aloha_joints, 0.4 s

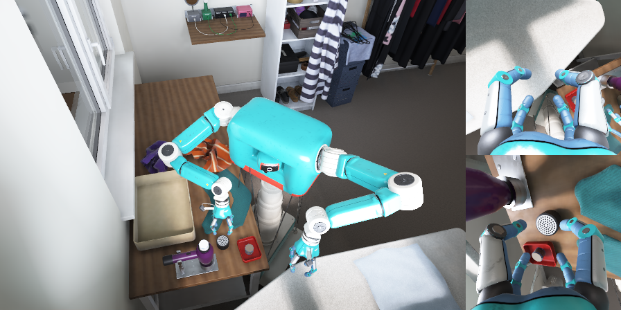R joints 70 33 -77 116 51 -77 -71, 405 -27 106, 33 23 -91, -93 22 -29, 71, tips 0 -42 123, 42 0 123, 0 42 123, -42 0 123. L joints 126 88 -123 125 -91 60 36, 440 352 280, 37 5 -93, 87 -37 32, 53, tips 0 33 123, 34 0 123, 0 -34 123, -33 0 123. Torso joints 436. Base. Camera 952 431 1382, -54 -39 -74, -58 81 0
[2.199, 1.537, -2.142, 2.184, -1.585, 1.051, 0.632, 0.42, 0.000, 0.033, 0.123, 0.034, 0.000, 0.123, 0.000, -0.034, 0.123, -0.033, 0.000, 0.123, 1.220, 0.584, -1.337, 2.029, 0.887, -1.338, -1.237, 0.57, 0.000, -0.042, 0.123, 0.042, 0.000, 0.123, 0.000, 0.042, 0.123, -0.042, 0.000, 0.123, 0.436, 0.000, 0.000, 0.000]

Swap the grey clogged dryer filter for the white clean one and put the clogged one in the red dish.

[2.199, 1.537, -2.143, 2.184, -1.586, 1.050, 0.632, 0.43, 0.000, 0.033, 0.123, 0.033, 0.000, 0.123, 0.000, -0.034, 0.123, -0.033, 0.000, 0.123, 1.207, 0.582, -1.358, 2.036, 0.867, -1.330, -1.248, 0.57, 0.000, -0.042, 0.123, 0.042, 0.000, 0.123, 0.000, 0.042, 0.123, -0.042, 0.000, 0.123, 0.436, 0.000, 0.000, 0.000]
